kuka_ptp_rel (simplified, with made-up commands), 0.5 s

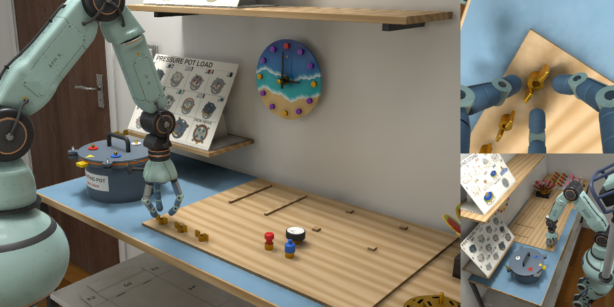R joints 9 32 124 1 18 -12, 385 -67 50, 0 -1 -100, 100 3 0, 36, tips 0 -26 146, 22 13 147, -23 13 147. Torso joints 313. Base. Camera -556 -1195 658, 70 65 -29, 68 -74 0

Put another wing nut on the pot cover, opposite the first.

PTP_REL {A1 0.13, A2 3.14, A3 -0.08, A4 1.08, A5 -3.47, A6 0.04}
GRIP(35.8)
